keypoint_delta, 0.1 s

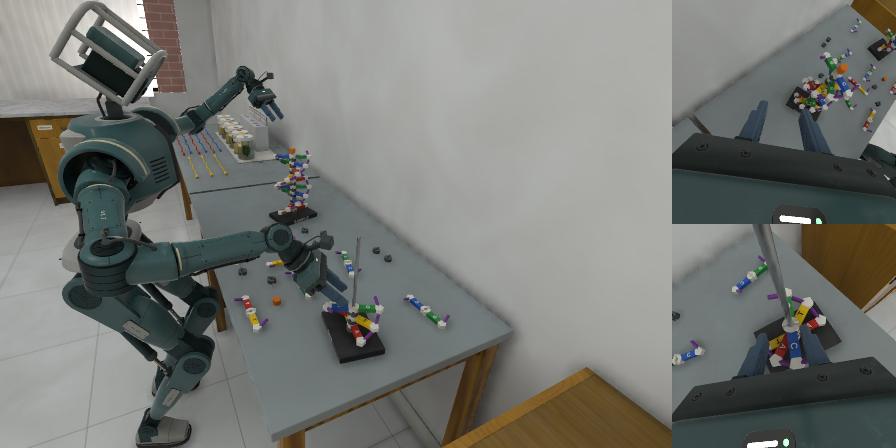R 35 533 668, 72 70 1, 1 0 -100, 44. L -230 297 1494, 63 70 -34, -48 0 -88, 44. Base. Camera 1429, 2 46 89, 100 -4 0

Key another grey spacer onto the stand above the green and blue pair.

R458485522491500521507500522 L500500500 B500500500
